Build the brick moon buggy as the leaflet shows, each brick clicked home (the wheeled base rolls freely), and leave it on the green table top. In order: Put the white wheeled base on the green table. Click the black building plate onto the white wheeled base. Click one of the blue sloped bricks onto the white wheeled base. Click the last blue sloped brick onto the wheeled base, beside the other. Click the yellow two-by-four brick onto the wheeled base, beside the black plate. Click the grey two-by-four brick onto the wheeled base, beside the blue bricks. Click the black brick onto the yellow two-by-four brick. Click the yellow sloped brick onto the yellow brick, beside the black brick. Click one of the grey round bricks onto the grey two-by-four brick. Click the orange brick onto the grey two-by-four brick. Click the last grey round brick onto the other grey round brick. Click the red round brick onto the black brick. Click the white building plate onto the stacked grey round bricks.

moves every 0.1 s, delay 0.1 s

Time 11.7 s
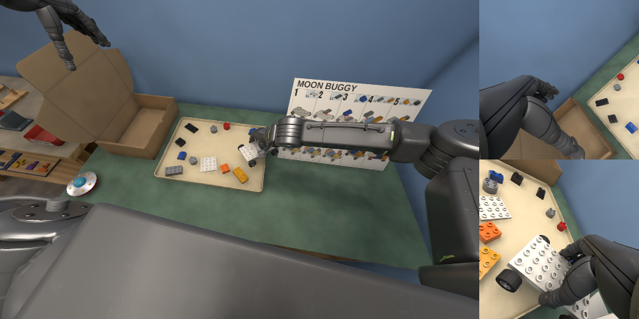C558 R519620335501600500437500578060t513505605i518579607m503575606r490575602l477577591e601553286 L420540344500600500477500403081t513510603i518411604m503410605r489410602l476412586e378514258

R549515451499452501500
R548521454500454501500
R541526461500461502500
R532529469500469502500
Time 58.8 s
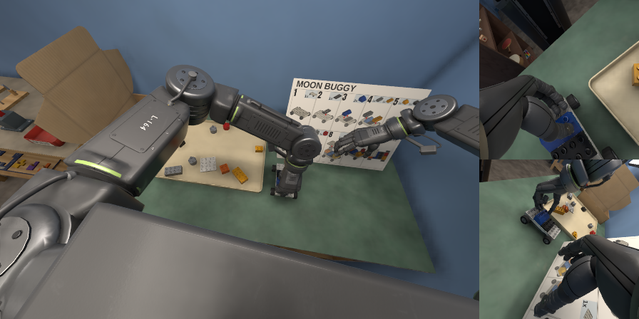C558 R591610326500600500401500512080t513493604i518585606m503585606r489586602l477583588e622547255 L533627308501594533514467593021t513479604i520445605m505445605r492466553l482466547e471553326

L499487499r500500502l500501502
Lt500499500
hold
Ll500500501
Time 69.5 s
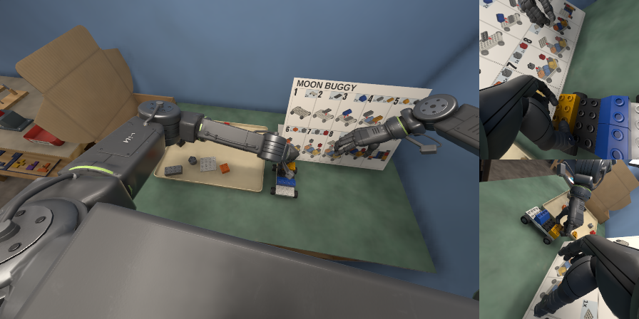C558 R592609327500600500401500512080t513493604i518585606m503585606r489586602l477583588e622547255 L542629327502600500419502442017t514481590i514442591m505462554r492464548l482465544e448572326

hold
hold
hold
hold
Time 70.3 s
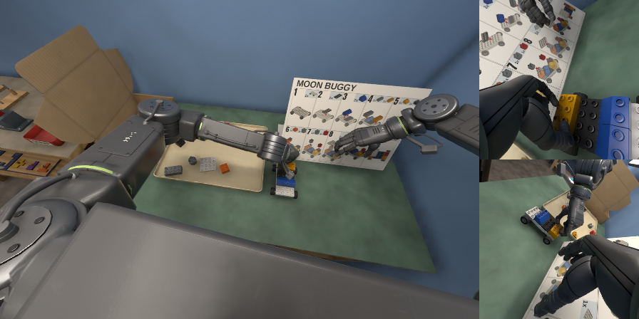C558 R591609326500600500401500512080t513493604i518585606m503585606r489586602l477583588e622547255 L542629327502600500419502442016t514481591i514442592m505462553r492464548l482465544e448572326

Lt500501500i500499500m500500501r500500501l500500501
Lt500502500m500500501r500500501l500500501
Lt500503500i500498500
Lt500503500i500497500
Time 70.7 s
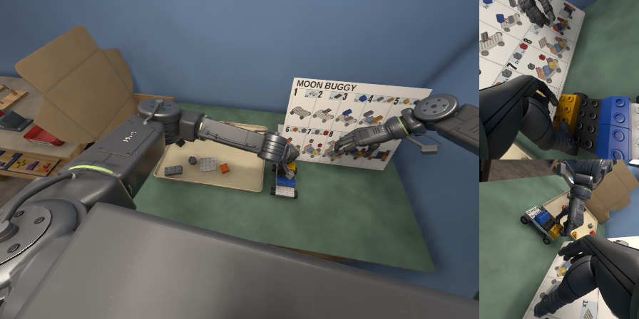C558 R591609326500600500401500512080t513493604i518585606m503585606r489586602l477583588e622547255 L542629327502600500419502442019t514483591i514441592m505462554r492464548l481465544e448572326

hold
L499499499i500498500m500500501r500500501l500500501
L499497499r500501501
L499495499t500499500m500501504r500500501l501501502
L499491499m500501504r500500502l500501502
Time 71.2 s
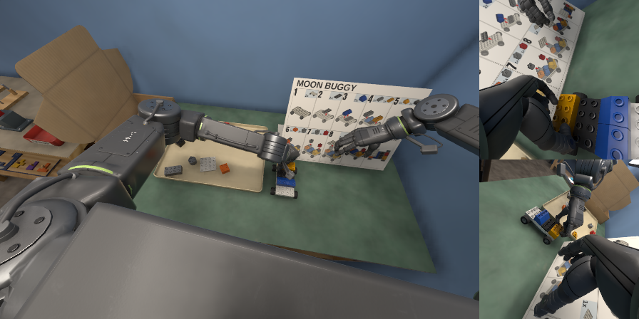C558 R591609326500600500401500512080t513493604i518585606m503585606r489586602l477583588e622547255 L542629327502600500419502442022t514485591i514438592m505462555r492465549l481465545e448571326

L496487500m500500505r500500502l500500502
L485486505500499500500m500500504r500502504l500501503
L471487511500497500500m500500503r500502504
L452490516500496500500l501501502
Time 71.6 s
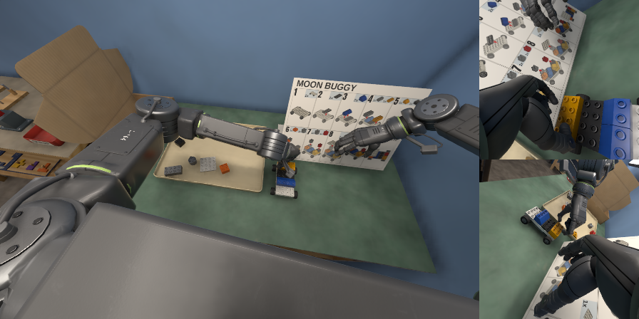C558 R591609326500600500401500512080t513493604i518585606m503585606r489586602l477583588e622547255 L540625328502600500419502441021t514484591i514438592m505463561r492466553l482467548e444569326

L436493519500495500500m500500501r500500502l501500502e440487495
L425496519500494500500e431485489
L421498517500493501500
L419500513500493501500
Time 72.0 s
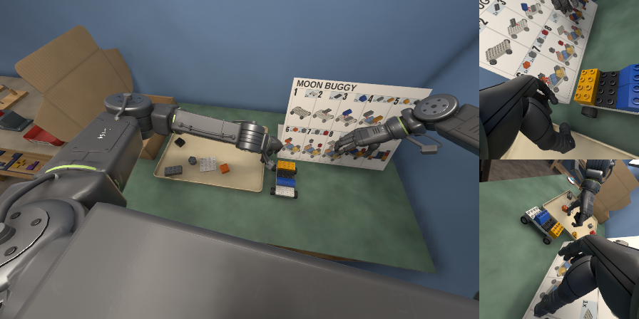C558 R591609326500600500401500512080t513493604i518585606m503585606r489586602l477583588e622547255 L521623334502600501422502437021t514483591i514438592m505463562r492466555l482467550e424565324

L418501510500493501500
L417502506500493501500
L417502503500493501500e433482457
L417503499499493501500
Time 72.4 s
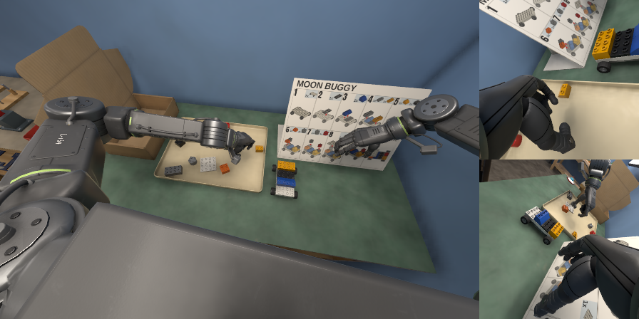C558 R592609326500600500401500512080t513493604i518585606m503585606r489586602l477583588e622547255 L495624338501600501428502431021t514483591i514438592m505463562r492466555l482467550e401562313

L417504496499493501500
L418505492499493501500
L418506488500493501500
L420506484500493501500
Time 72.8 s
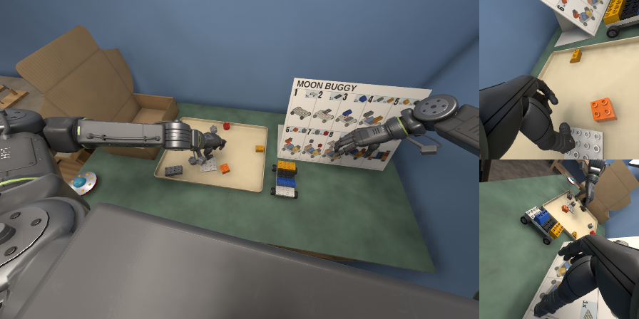C558 R592609326500600500401500512080t513493604i518585606m503585606r489586602l477583588e622547255 L469625337501600500433501426021t514483591i514438592m505463562r492466555l482467550e383556294

L421507481500493501500
L429508479500493501500
L438508479500494500500
L452509482500495500500
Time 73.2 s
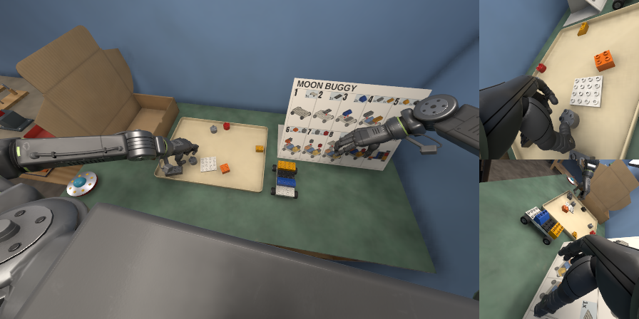C558 R592609327500600500401500512080t513493604i518585606m503585606r489586602l477583588e622547256 L445628331500600501439501421021t514483591i514438592m505463562r492466555l482467550e374550274

L464509485
L477508489499498501500
L486506493
L493504496
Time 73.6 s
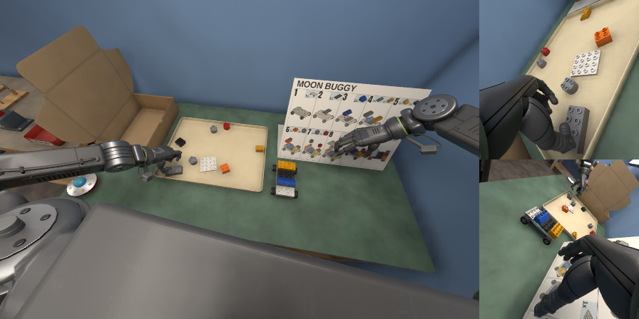C558 R592609327500600500401500512080t513493604i518585606m503585606r489586602l477583588e622547256 L434630327500600500442500419021t514483591i514438592m505463562r492466555l482467550e372547267

hold
hold
hold
L501504499
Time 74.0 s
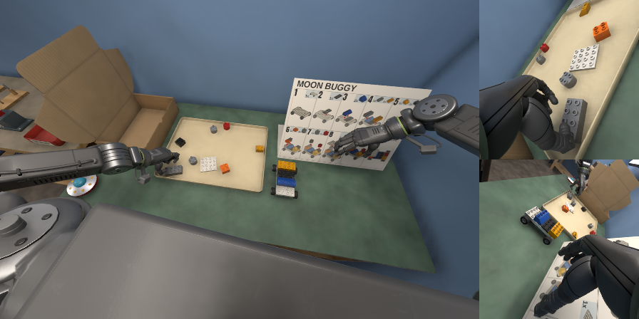C558 R592609327500600500401500512080t513493604i518585606m503585606r489586602l477583588e622547256 L433631326500600500442500419021t514483591i514438592m505463562r492466555l482467550e372546266

L501509499
L501513499
L501514499
L501512499
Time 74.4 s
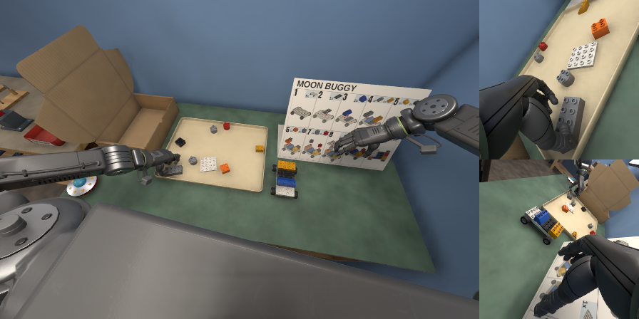C558 R592609327500600500401500512080t513493604i518585606m503585606r489586602l477583588e622547256 L433635326500600500442500419021t514483591i514438592m505463562r492466555l482467550e372548268

L501509499
L500505499
hold
Li499500500
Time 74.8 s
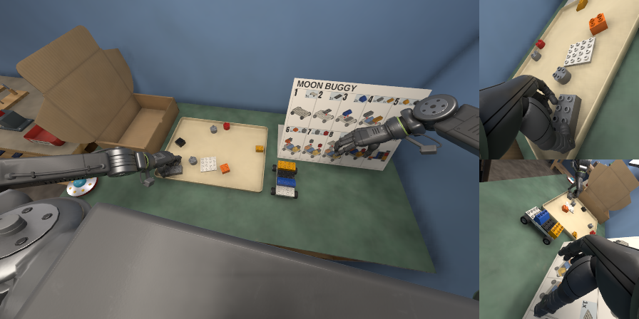C558 R592609327500600500401500512080t513493604i518585606m503585606r489586602l477583588e622547256 L433637327500600500442500419020t514483591i514438591m505463562r492466555l482467550e373548270

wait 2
Lt501495500i501504501
hold
Lt500498500i500504501
Lt500501500
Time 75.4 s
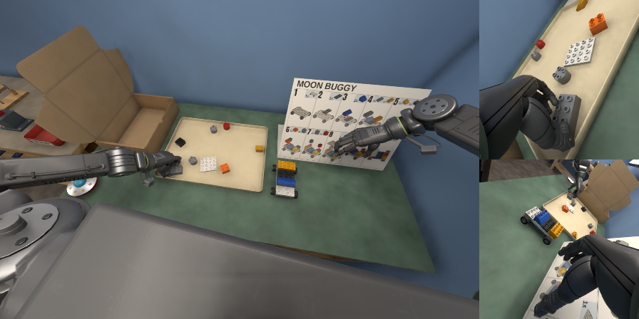C558 R592609327500600500401500512080t513493604i518585606m503585606r489586602l477583588e622547256 L433637327500600500442500419017t514482591i514441591m505463562r492466555l482467550e373548270

Lt500497499i500503499l500500499
Lt500496499i500503499m500500498r500500498l500500498
Lt501494499i501504499m500500497
Lr500500497l500500498
Lm500500498l500500498
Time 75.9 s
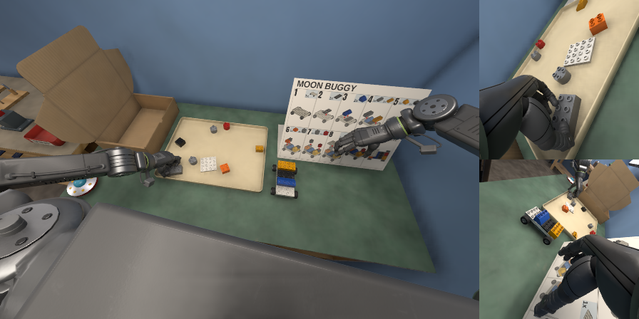C558 R592609327500600500401500512080t513493604i518585606m503585606r489586602l477583588e622547256 L433637327500600500442500419017t514481591i514442591m505463559r492466553l482467548e373548270

hold
hold
L504494500
L509487501
L520479504501502500500
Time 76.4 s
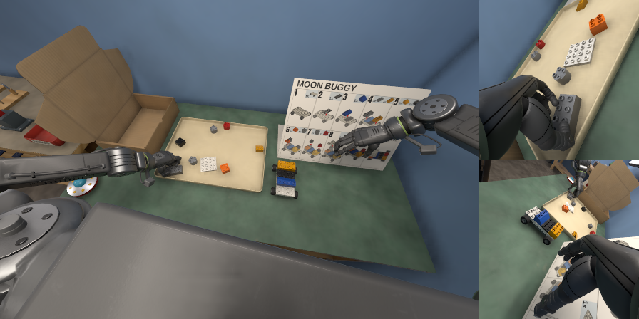C558 R592609327500600500401500512080t513493604i518585606m503585606r489586602l477583588e622547256 L434635327500600500442500419016t514481591i515442592m505463558r492466552l482467547e373548270

L533474506501503500500t500494498i500506498m500500499r499499499
L550472506500505499500
L564473505500506500500t500493497i501507497m500500498r500499498l500499499
L573476502500507500500e522516556
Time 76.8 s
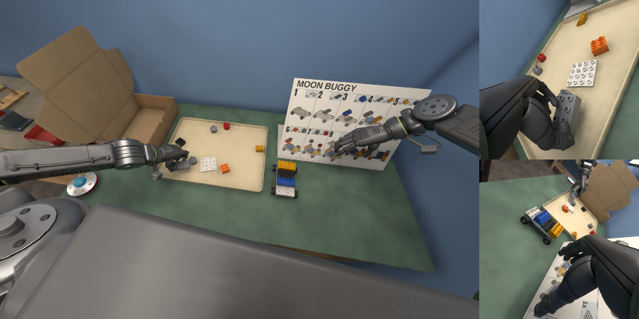C558 R592609327500600500401500512080t513493604i518585606m503585606r489586602l477583588e622547256 L447627329500600500438500421016t514481591i514442592m505463557r491465551l482466546e375551277

L577478499500507500500t500491497i501509497m500500498r500499498l500499498
L579481494500507500500
L580483490500507500500t501490497i502510496m500500498r500500498l500500498
L580486486501507499500e555518566
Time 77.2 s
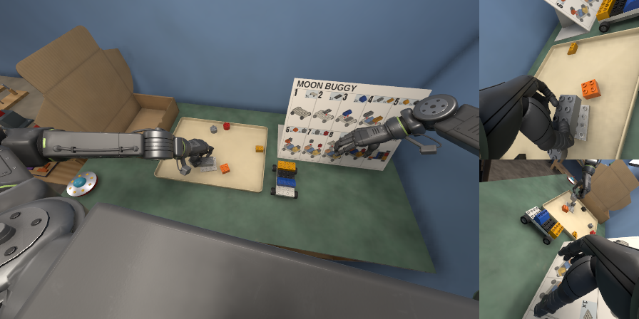C558 R592610327501600500401501512080t513493604i518585606m503585606r489586602l477583588e622547256 L472621328499600500433499426016t514481591i514442592m505463555r492465549l482466544e385556297

L580489483500508499500t501489496i502512495m500499498r500499499e564517563
L579491479500508499500e570515558
L578493476500507500500
L577496473500507500500
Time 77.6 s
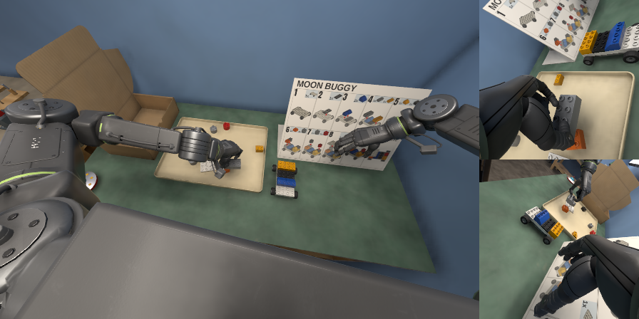C558 R592609326500600500401501512080t513493604i518585606m503585606r489586602l477583588e622547255 L497618322499600500427499432016t514481591i514442592m505462553r492464548l482466544e406561316

L576499470500507499500
L575502467500507499500e586513527
L573505464500507499500e591499522
L565510465501506499500e585491516
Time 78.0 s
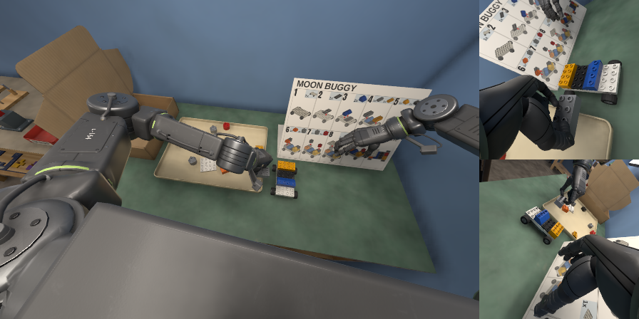C558 R592609326500600500401500512080t513493604i518585606m503585606r489586602l477583588e622547255 L521619313499600499422499438016t514481591i514442592m505462553r492464548l482466544e433566326

L555513468501505499500e572496507
L540517474
L526518481500503499500
L514515488
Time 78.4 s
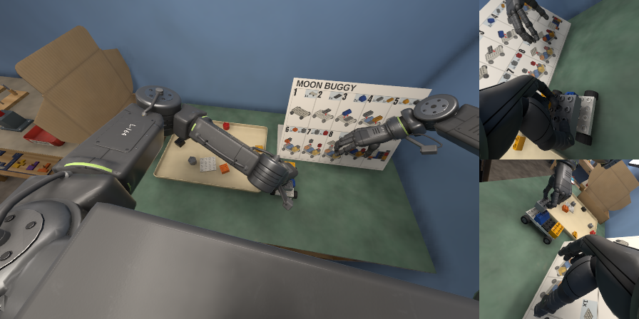C558 R591609326500600500401500512080t513493604i518585606m503585606r489586602l477583588e622547255 L536624304499600500419499441016t514481591i514442592m505462553r492464548l482466544e452566327

L507511494
L502508497
L500504499500500500500
L499501499
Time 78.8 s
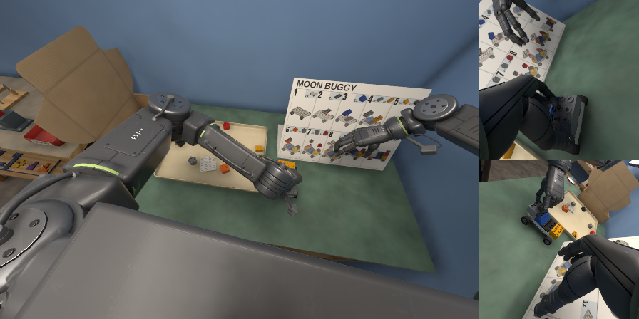C558 R591609326500600500401500512080t513493604i518585606m503585606r489586602l477583588e622547255 L538627303500600500419500442017t514481591i514442592m505462553r492464548l482466544e454568326

hold
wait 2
L499500502495502499500
L499500505492504498500
L499500506492504498500
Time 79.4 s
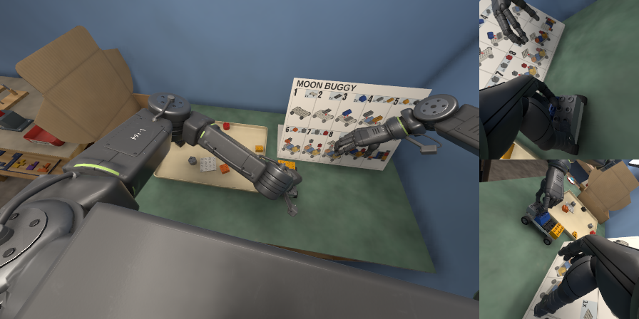C558 R591609326500600500401500512080t513493604i518585606m503585606r489586602l477583588e622547255 L538627303500600498418499443017t514481591i514442592m505462553r492464548l482466544e453568327

hold
L499500501
L499501500
L499503500
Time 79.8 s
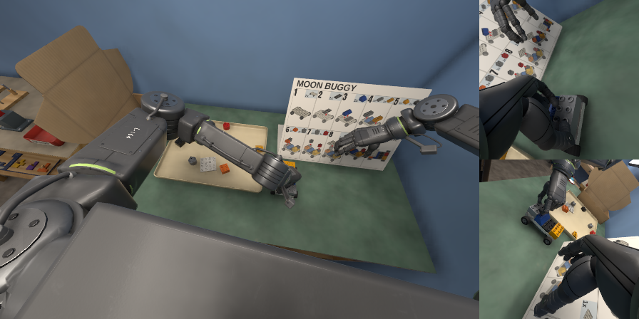C558 R591609326500600500401500512080t513493604i518585606m503585606r489586602l477583588e622547255 L538627304501600492416497445017t514481591i514442592m505462553r492464548l482466544e451568327

L498504500
hold
hold
L499501499
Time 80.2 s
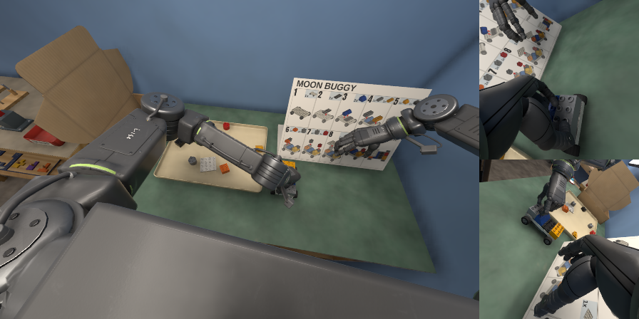C558 R591609326500600500401500512080t513493604i518585606m503585606r489586602l477583588e622547255 L538628304501600492416497445017t514481591i514442592m505462553r492464548l482466544e450568327

hold
hold
L499505499
L499510499
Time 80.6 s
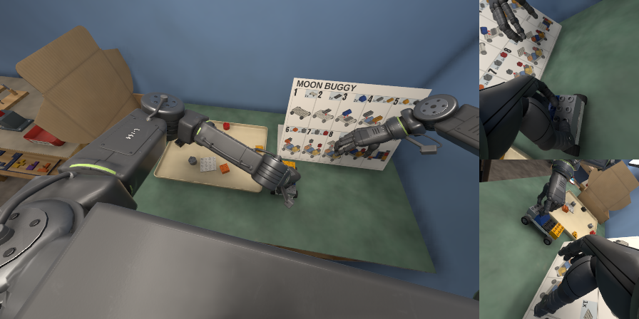C558 R591609326500600500401500512080t513493604i518585606m503585606r489586602l477583588e622547255 L538628304501600492416497445017t514481591i514442591m505462553r492464548l482466544e451569327

L499515499
L499518500
L499518500
L499514500
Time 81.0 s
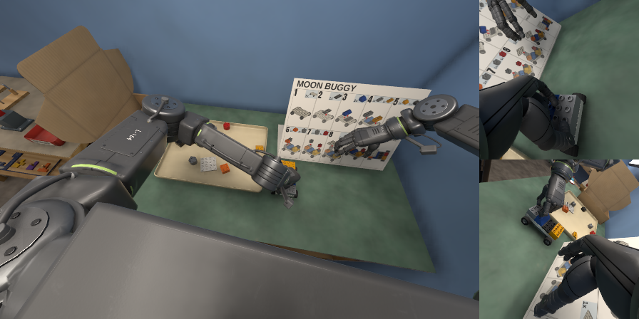C558 R592609327500600500401500512080t513493604i518585606m503585606r489586602l477583588e622547256 L539630305502600492416498445017t514481590i514442590m505462553r492464548l482466544e451570327

L499507499e502500500
L499500499
L499499499
hold
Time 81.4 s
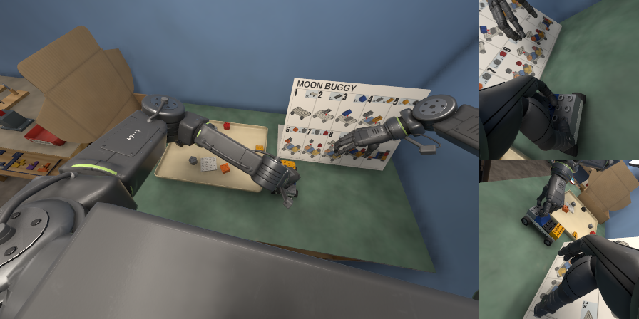C558 R592610327500600500401500512080t513493604i518585606m503585606r489586602l477583588e622547256 L539629305502600492416498445017t514481590i514442590m505462553r492464548l482466544e451569327

hold
L499500498
hold
hold
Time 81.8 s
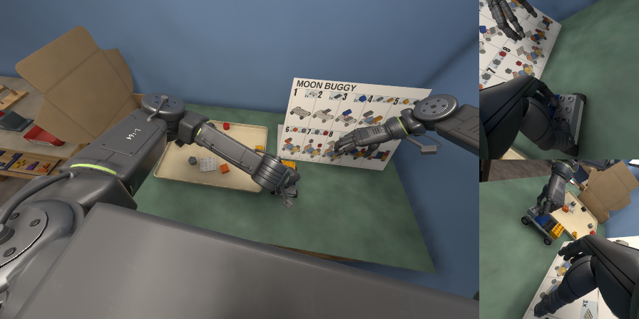C558 R591609326500600500401500512080t513493604i518585606m503585606r489586602l477583588e622547255 L538629304501600492416497445017t514481591i514442591m505462553r492464548l482466544e451569327

hold
hold
hold
L499500499t500491497i501508498r500500499l500499499
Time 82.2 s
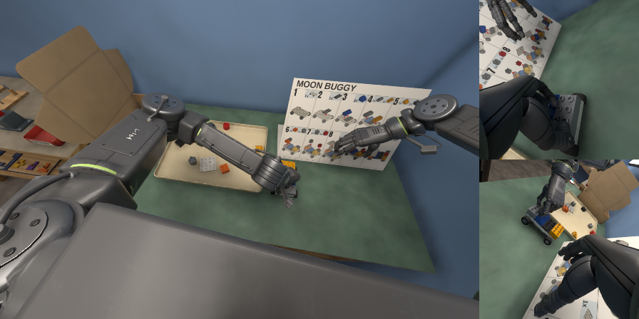C558 R591610326500600500401500512080t513493604i518585606m503585606r489586602l477583588e622547255 L538629304501600492416497445017t514481591i514442591m505462553r492464548l482466544e451569327

L499499499t500497499i500503499l500499500
Lt500501500i500499500r500500501l500501500
Lt500502500r500500501l500501501
Lt500503500i500498500
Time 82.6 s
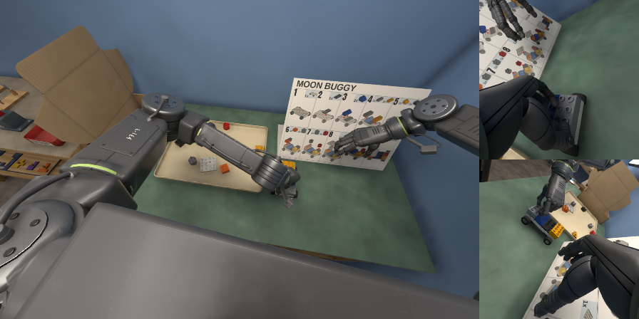C558 R591610326500600500401500512080t513493604i518585606m503585606r489586602l477583588e622547255 L538629304501600492416497445018t514483591i514442591m505462553r492464548l481466544e451569327

Li500496500m500501502r500501501l500500501
Lt500501499m500501504r500502503
Lm500500505r500501502l501502503
L499497499m500500505
L499493499r500500502
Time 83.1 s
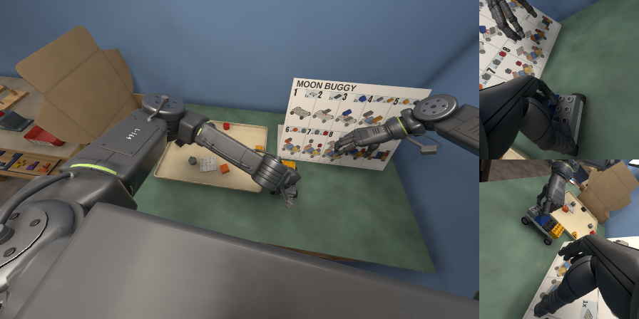C558 R591610326500600500401500512080t513493604i518585606m503585606r489586602l477583588e622547255 L538629304501600492416497445021t514484591i514438591m505463558r492465551l482467546e451569327

L499483499m500501502r500500503l500500501
L499476499t500499500m500501502l500500501
L499479499l501500501
L499487499r500500502l501500501
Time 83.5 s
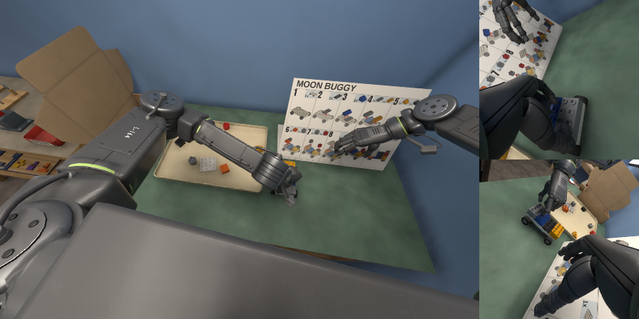C558 R591610326500600500401500512080t513493604i518585606m503585606r489586602l477583588e622547255 L538624304501600492416497445020t514484590i514438591m505464561r492465553l482468548e451566328

Lm500500501l500500501
Ll500500501
Lr500501501
Ll500500501
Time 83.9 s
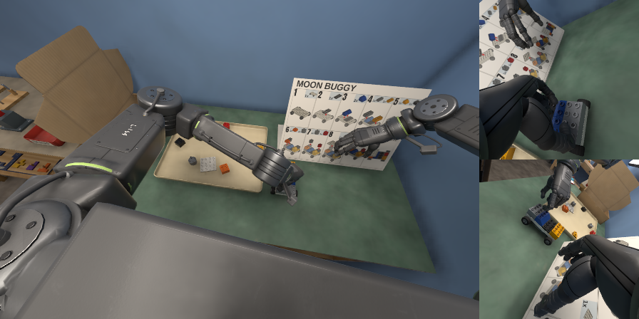C558 R591610326500600500401500512080t513493604i518585606m503585606r489586602l477583588e622547255 L538622304501600492416497445020t514483590i514438591m505464562r492466555l482468549e451565328

hold
Lt500502503i499497505m500500504
Lt500509510i500488512m499495519
Lt501519513i502479513m499476537l500499500
Lt500523509i504478507m499456536
Li505489502m500454522
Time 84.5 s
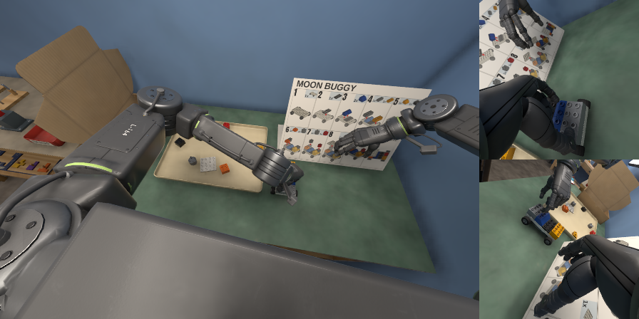C558 R591610326500600500401500512080t513493604i518585606m503585606r489586602l477583588e622547255 L538622304501600492416497445048t514497603i515420605m504452592r492466556l482468549e451565328

Lt498508500i505495499m502470506l500500501
Lt499504499m501485500
hold
Li500497499
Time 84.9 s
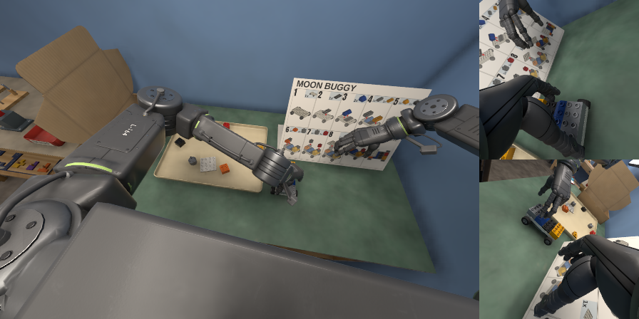C558 R591610326500600500401500512080t513493604i518585606m503585606r489586602l477583588e622547255 L538622304501600492416497445081t513509603i520414605m505412605r492466556l482467550e451565328

hold
L496499501t500491501i500503500m500505500
L490499504500499500500t500490501i500510500m500511500
L480499509500498500500t500491501i500511500m500513500e482494501
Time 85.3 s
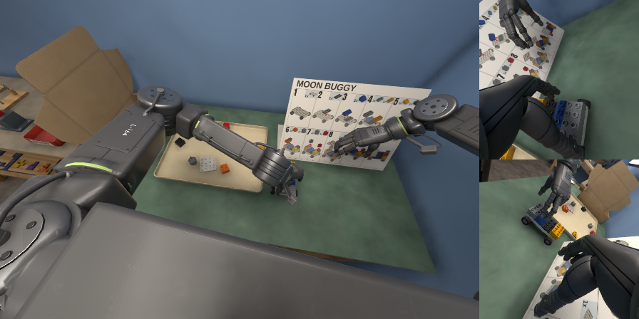C558 R591610326500600500401500512080t513493604i518585606m503585606r489586602l477583588e622547255 L538622304501600492416497445079t513506604i520416606m505413605r492466556l482467550e449565328

L468500516501497500500t499493500i500507499m500506500
L455501523501496500500i500501499m500505500
L443501529501495500500t500495500m500502500
L433501534501493501500t500499500i500501500m500503500e429487488
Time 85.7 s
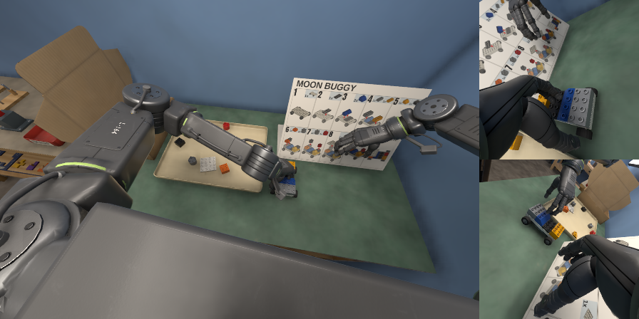C558 R591609326500600500401500512080t513493604i518585606m503585606r489586602l477583588e622547255 L528622310502600493418497442060t512497604i520424605m505424605r492466556l482467550e436563327

L428501537502493501500e425485481
L426502538502492501500e425482475
L426502537502493501500e427484468
L426502537502493501500e432484463
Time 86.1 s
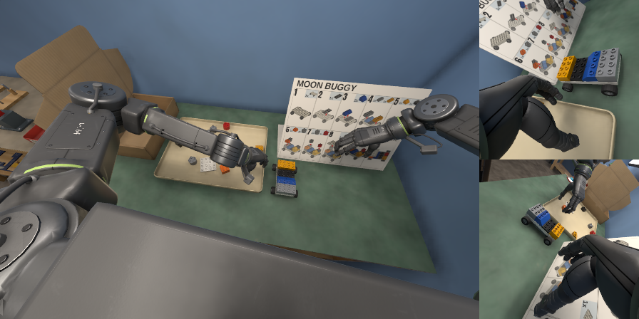C558 R592609326500600500401500512080t513493604i518585606m503585606r489586602l477583588e622547255 L506623322502600495423498436058t513496604i520425605m505426605r492466556l482467550e412558320

L426503538502493501500e438483460
L425503538502492501500
L426503538502492501500
L426503538501492501500
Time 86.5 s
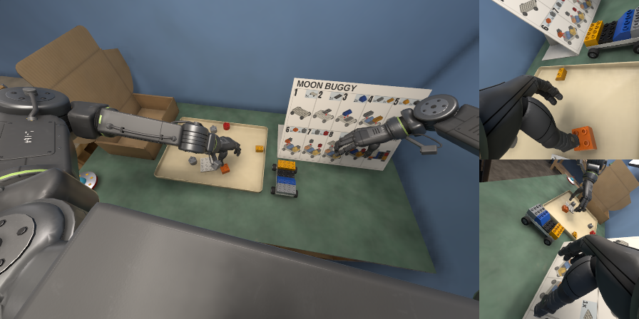C558 R592609326500600500401500512080t513493604i518585606m503585606r489586602l477583588e622547255 L483624334501600497428499430058t513496604i520425605m505426605r492466556l482467550e393553307

L426504538501492501500
L426505538502492501500
L426505538502492501500
L428506537502493501500
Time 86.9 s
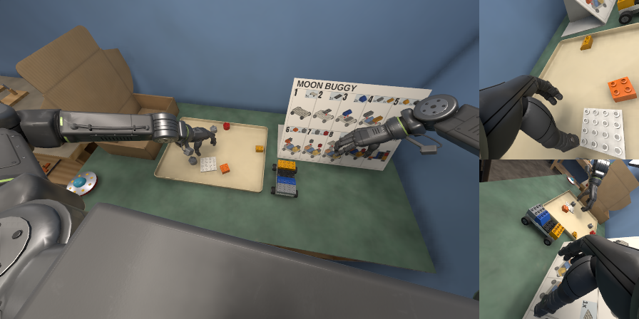C558 R592609326500600500401500512080t513493604i518585606m503585606r489586602l477583588e622547255 L460625347501600498435499424058t513496604i520425605m505426605r492466556l482467550e383551295

L435506533502494501500
L444507528502494501500e494497491
L456507522
L468507516501496501500
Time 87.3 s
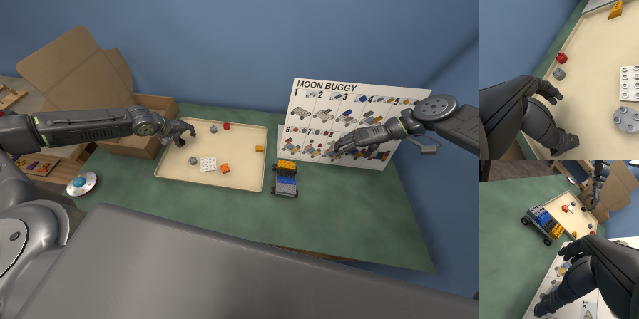C558 R592609326500600500401500512080t513493604i518585606m503585606r489586602l477583588e622547255 L440628357500600499440500420058t513496604i520425605m505426605r492466556l482467550e380550290

L480506510
L489505505
L495503502
hold
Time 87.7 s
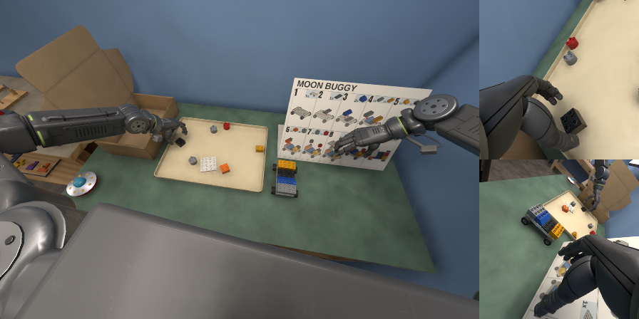C558 R592609326500600500401500512080t513493604i518585606m503585606r489586602l477583588e622547255 L433630361500600500442500419058t513496604i520425605m505426605r492466556l482467550e380550290

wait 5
L501499499
hold
hold
hold
L500504499t500494500i500504500m500504500
